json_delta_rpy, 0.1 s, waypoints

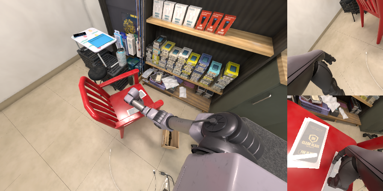R 499 -351 340, 21 40 -89, -60 -67 -44, 25, tips 15 19 124, 23 74 125, 5 44 74, -11 40 66, -27 38 60. L 319 330 527, -12 19 -97, -99 4 13, 96, tips 15 12 123, 26 -105 124, 5 -106 125, -16 -106 122, -40 -102 103. Base. Head -54 59. Camera 200 -56 1207, 30 -42 -85, -81 -58 0

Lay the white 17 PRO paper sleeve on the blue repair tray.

{"right": {"position": {"x": -0.2, "y": -0.2, "z": -2.4}, "rotation": {"roll": 0.0, "pitch": -0.3, "yaw": 0.7}, "thumb": {"thumb_x": 0.0, "thumb_y": -0.4, "thumb_z": 0.0}, "index": {"index_x": -0.1, "index_y": 0.1, "index_z": 0.0}, "middle": {"middle_x": 0.0, "middle_y": 0.0, "middle_z": 0.1}, "ring": {"ring_x": 0.0, "ring_y": -0.1, "ring_z": 0.3}, "little": {"little_x": 0.0, "little_y": 0.0, "little_z": 0.3}}, "left": {"position": {"x": -0.1, "y": -0.3, "z": 0.0}, "rotation": {"roll": 0.1, "pitch": -0.3, "yaw": 0.0}}, "base": {"forward": 0.3, "left": 0.4, "turn_left": 0.0}, "head": {"pan": -0.2, "tilt": -0.2}}
